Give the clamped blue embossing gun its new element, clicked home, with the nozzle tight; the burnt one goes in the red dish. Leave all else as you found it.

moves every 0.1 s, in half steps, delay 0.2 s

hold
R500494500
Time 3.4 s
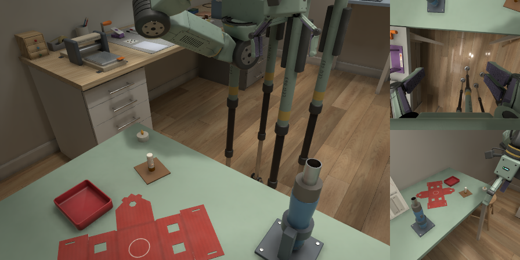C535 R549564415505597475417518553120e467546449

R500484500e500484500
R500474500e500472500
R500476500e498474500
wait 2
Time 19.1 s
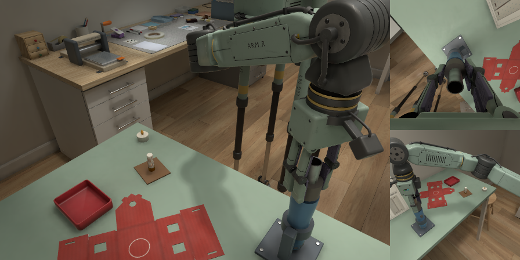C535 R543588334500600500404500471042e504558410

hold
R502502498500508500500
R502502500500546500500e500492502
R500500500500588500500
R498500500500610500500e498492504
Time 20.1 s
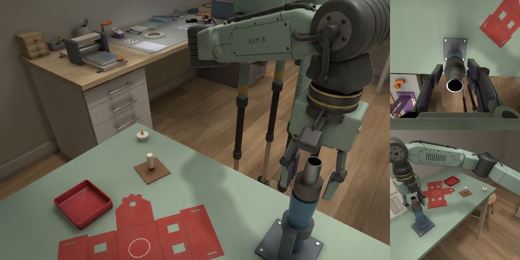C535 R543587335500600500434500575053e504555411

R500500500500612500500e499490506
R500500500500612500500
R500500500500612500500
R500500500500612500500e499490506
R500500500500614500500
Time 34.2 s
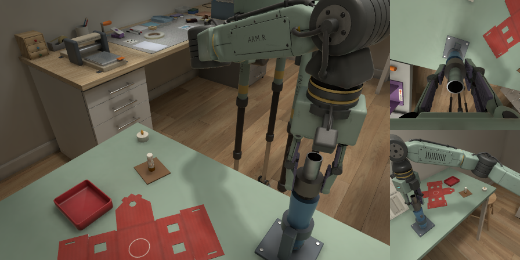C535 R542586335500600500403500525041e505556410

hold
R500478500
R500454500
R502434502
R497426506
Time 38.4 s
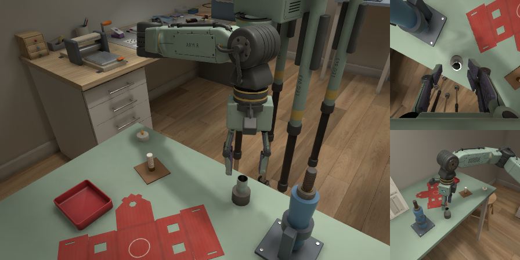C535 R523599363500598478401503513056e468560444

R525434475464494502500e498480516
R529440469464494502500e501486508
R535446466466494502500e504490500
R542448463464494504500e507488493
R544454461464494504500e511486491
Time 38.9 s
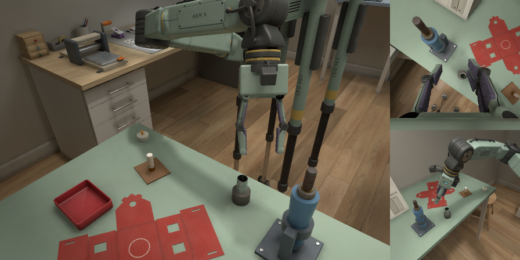C535 R530583357500587451400504507056e468555447

R546458459464494504500
R546460457464494504500
R546462459466494504500
R529478475478496502500
R511492491
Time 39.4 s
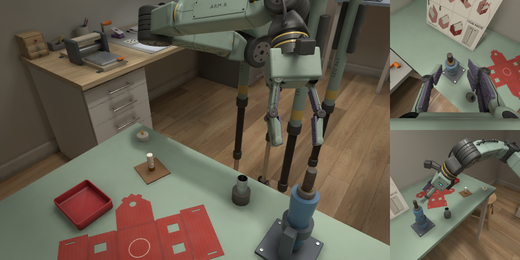C535 R542571345500566425400500501056e471552443

hold
hold
hold
hold
R498522484500500500484
R499544470
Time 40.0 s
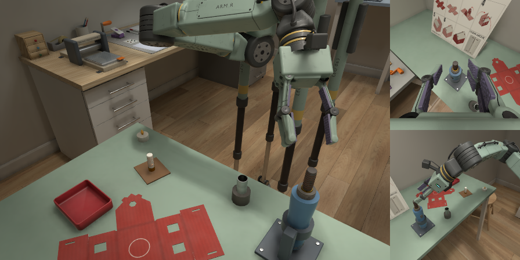C535 R543571345500565424400500500056e471552443

R500550464
R501540472
R500532478
R500526482e503506492
R501516490
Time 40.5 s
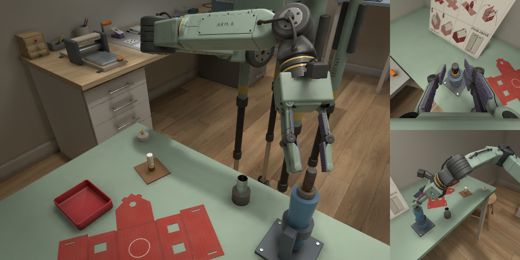C535 R543582337500565424400500500040e472558438

hold
hold
hold
R500500500500500500460
hold
hold
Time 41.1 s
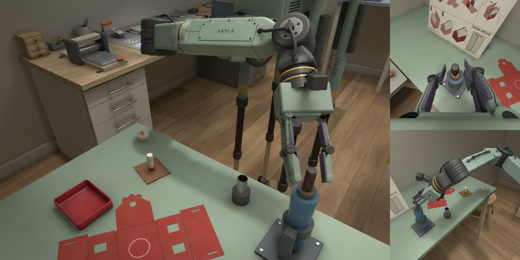C535 R543584336500565424400500500040e472558438

hold
hold
hold
hold
hold
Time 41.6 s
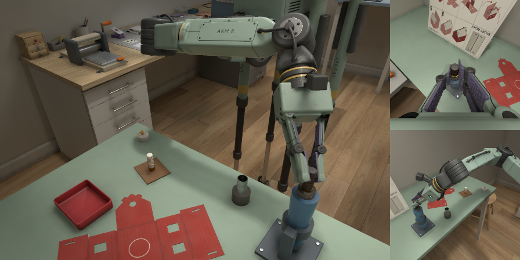C535 R543584336500565424400500500015e472558438

hold
hold
R500482500
R498464500500502500500
R482454504500506500500
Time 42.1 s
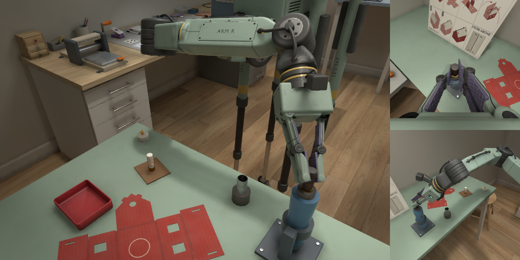C535 R543584336500565424400500500014e473557438

R461460508500508500500
R431484516502512500500
R408508522504516500500
R394520524502520500500
R388522524502520500500e465514562
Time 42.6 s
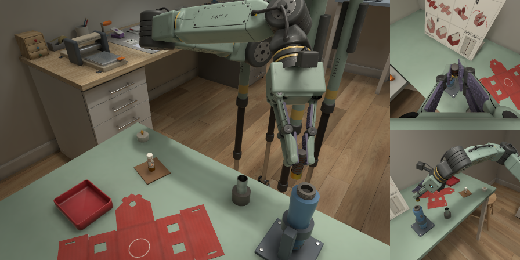C535 R533576338495566425400500508014e469556445

R388522526502520500500e469510564
R388524526502520500500
R390522526502520502500
R390522526502520502500
R388522526502522500500
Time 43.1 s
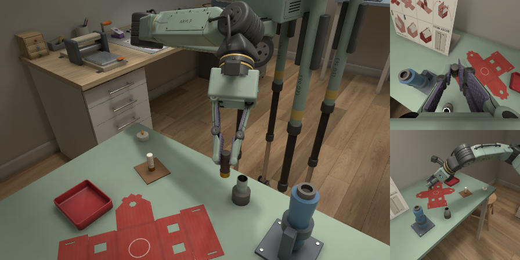C535 R501582346481567428404500527014e460560461

R392522526500520500500
R390522526500520502500e488510552
R388522526500520502500
R390520526500520500500
R390522526498520500500
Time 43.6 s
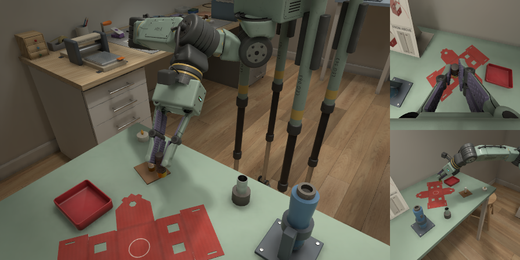C535 R471588353467567433410500544014e456565475

R390522526498520502500
R392522526498520502500
R394532526498520502500
R404548523498520502500e496522523
R428572518498518502500
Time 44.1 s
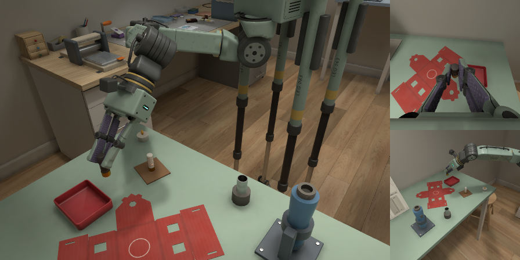C535 R445593359457566439418500558014e454571484

R459586511498512502500
R481562506498508500500
R496522502
R502500500500500500500
hold
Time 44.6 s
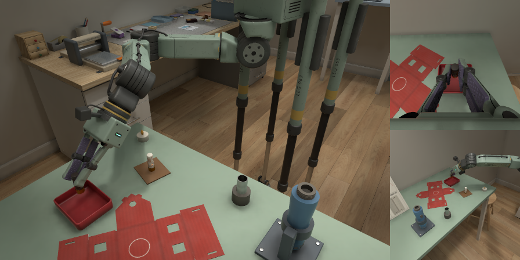C535 R431609362449565443426500567014e453579487

R500504500
R500520500
R500538500
R500544500
R502538500
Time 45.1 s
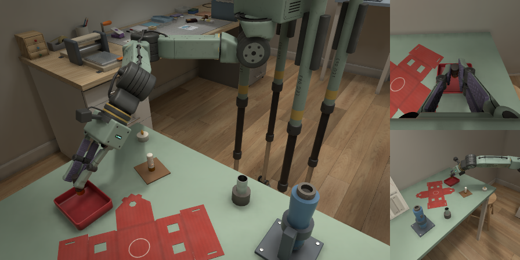C535 R432613362449565443426500567014e453581487

R502528500
R500522500
R500514500
hold
R500500500
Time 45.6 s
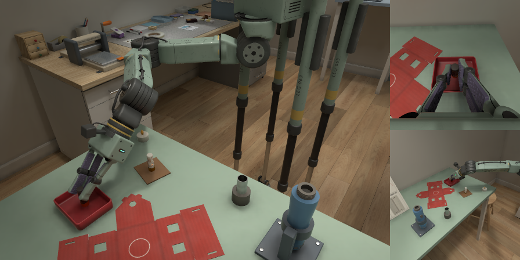C535 R432620362449565443426500567014e453585487

hold
hold
hold
R500500500500500500528
hold
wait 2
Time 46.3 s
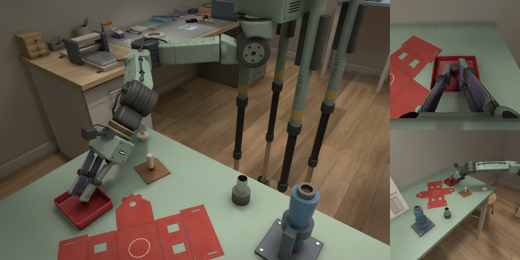C535 R432621362449565443426500567021e453585487

hold
hold
hold
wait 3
R511462513
R523426526
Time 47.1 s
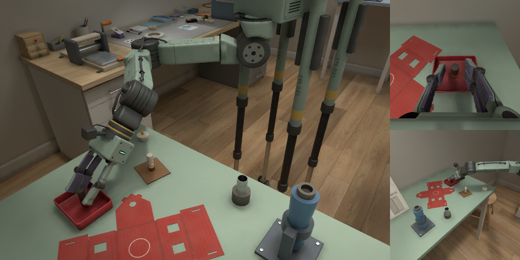C535 R432621362449565443426500567042e453585487

R539414540
R550432549502498500500
R561464558504496498500e505470546
R571486565e506480552
R576504566502498498500e507492548
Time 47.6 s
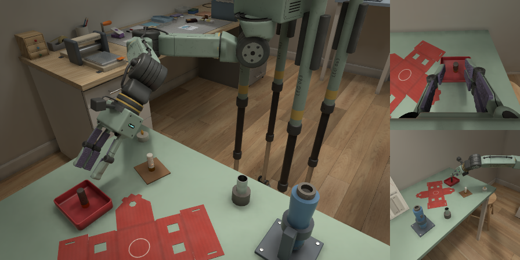C535 R441605371450565443425500566042e454576496

R576512566502498498500
R574516566504496498500
R576516568
R576514566502498498500
R571514563502498498500
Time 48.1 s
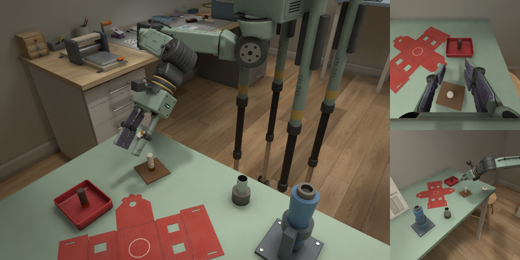C535 R460606389452567443423500564042e456576508

R545510539
hold
hold
R500502500
R500504498
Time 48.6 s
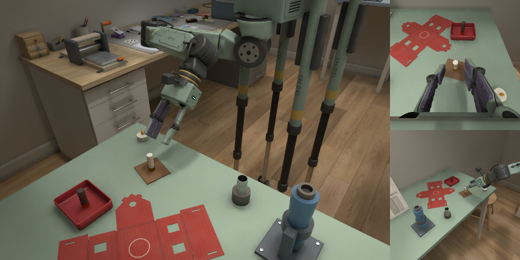C535 R472608399453567443422500563042e457576513

R491522489
R480540478
R477546476
R481542478
R484532482
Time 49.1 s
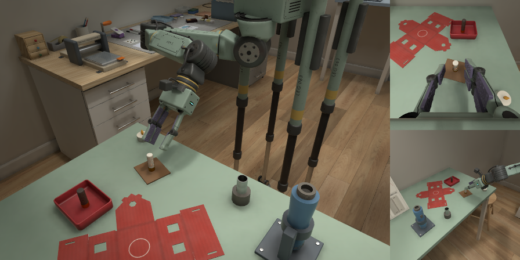C535 R470614396453568443422500563042e456580511

R489526487
R493516493
hold
hold
hold
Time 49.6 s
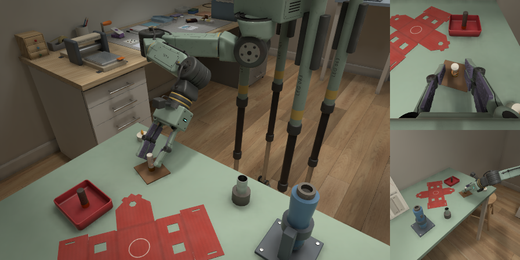C535 R466621392454568443422500563042e456583509

R500500500500500500460
R500500500500500500460
R500500500500500500460
hold
hold
hold
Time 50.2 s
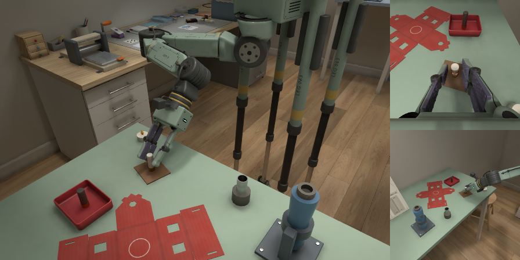C535 R466621392454568443422500563022e456583509

hold
hold
hold
hold
hold
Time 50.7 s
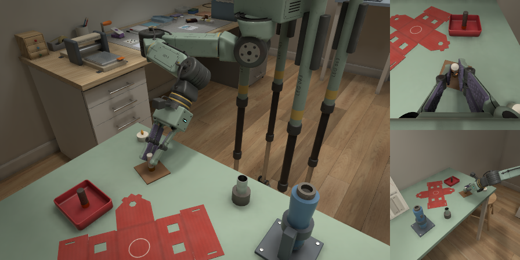C535 R466621392454568443422500563014e456583509

hold
R502474500500498500500
R506448495502496500500
R521432486502490500500
R537432472502486498500
R558438456502482498500
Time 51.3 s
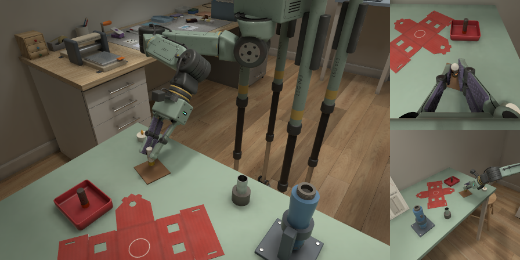C535 R469610390457568441419500559014e456578508

R576450443502480500500
R584458437502478500500
R584460437500478498500
R586460438500478498500e505468417
R588460438500478500500e511464414
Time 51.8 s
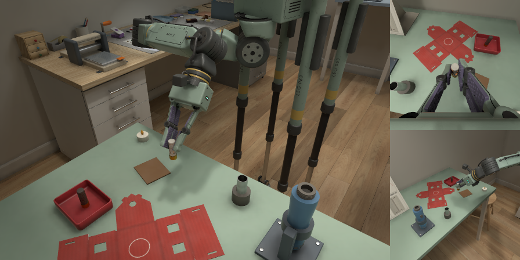C535 R489597375469570436410500544014e454568488

R588460436500478500500e515468414
R586460436498478498500e519474417
R586460436498478498500
R586460436498478500500
R586460438498478500500
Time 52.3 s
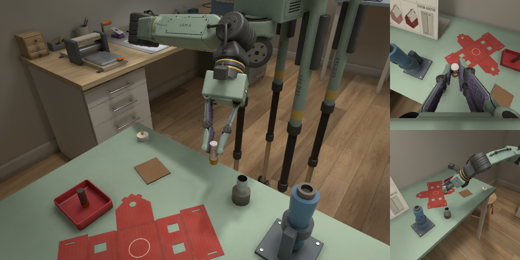C535 R510588360481570431404500527014e459560466

R584460439496478500500
R582462441496478500500e535480434
R575466446496480500500
R565468453496484500500
R558476457496486498500
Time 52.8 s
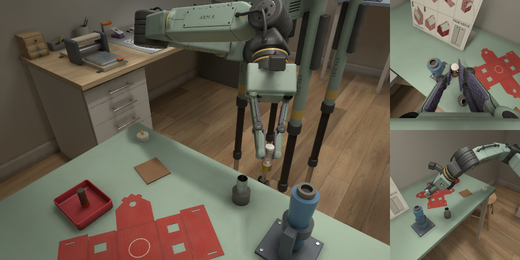C535 R532578344494569428400500508014e468555446

R547496467498490498500
R534516476
R519526486
R508526495
R500516500
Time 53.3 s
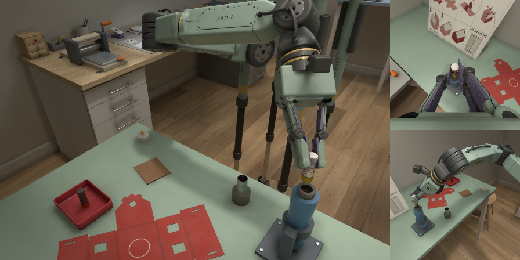C535 R543579336500568426400501501014e474555437

R498506500
hold
hold
R500502500
R500504500
R500506500
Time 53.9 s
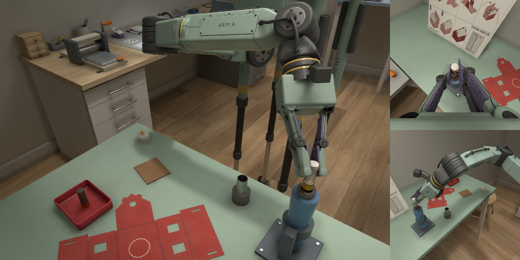C535 R543580336500568426400501501014e474557437

R500508500
R500508500
R500508500
R500506500
hold
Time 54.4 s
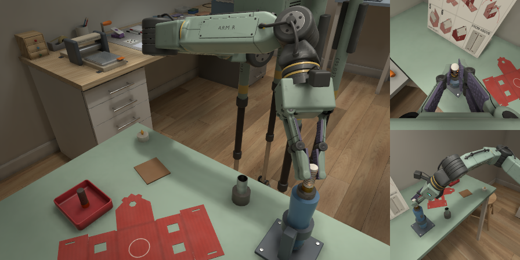C535 R543583336500568426400501501014e473558436

hold
hold
R500508500e498496504
R500518500
R500520500
R500524500
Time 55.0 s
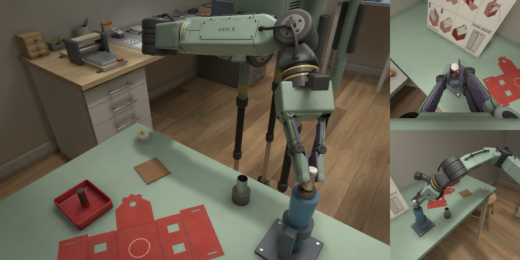C535 R543584336500567426400501501014e473557437

hold
hold
R500514498
R500506498
R500500500
R500494500
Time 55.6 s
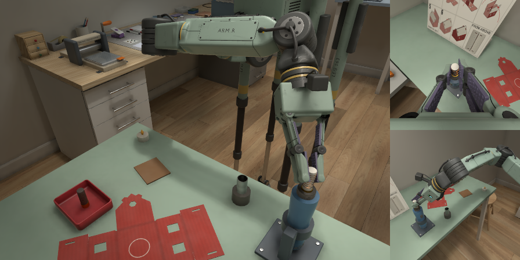C535 R543584336499567426400500501014e473558437

hold
hold
R500494500500498500526
hold
R500496500500500500500
